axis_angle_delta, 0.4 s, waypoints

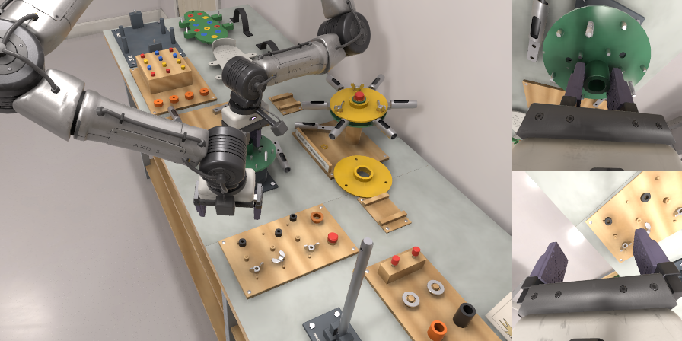R 337 -343 135, -16 20 -97, 78 63 0, 94. L 203 -157 108, 0 0 -100, -19 -98 0, 33. Base. Camera 754 -727 756, -49 54 -68, 74 68 0

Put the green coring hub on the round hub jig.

right position: 0.0 0.0 0.0
left position: 0.2 0.0 -2.8; rotation: -0.08 -0.04 1.00 1.8; gripper: 0.1
base: 0.0 0.0 0.0
